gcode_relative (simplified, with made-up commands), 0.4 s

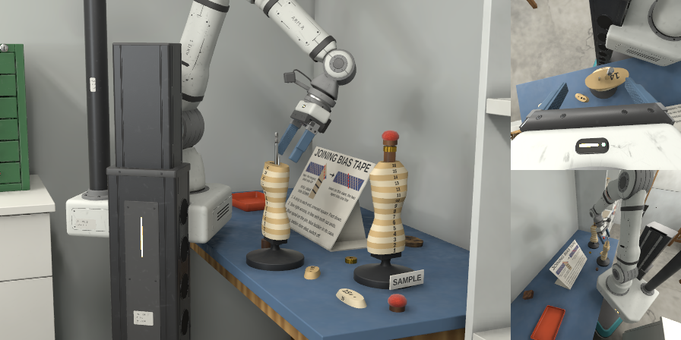R -95 -308 262, -22 48 -85, 91 41 0, 110. Base. Camera -1707 -551 495, 97 19 -17, 19 -98 1

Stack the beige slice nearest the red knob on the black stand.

G91 G1 X-75.8 Y-34.2 Z-8.7 A-0.1 B-0.1 C-22.6 S109.6
